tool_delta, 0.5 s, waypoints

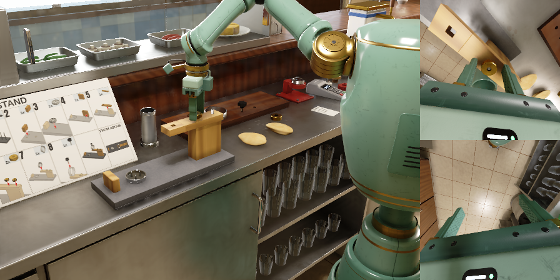R 954 374 1331, 0 100 0, -92 0 39, 110. L -36 485 1196, -1 100 0, 33 0 95, 50. Base. Camera 1557, 0 43 90, 100 -1 0

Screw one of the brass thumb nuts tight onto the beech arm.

R500500500 L500500500500499410466 B500500500
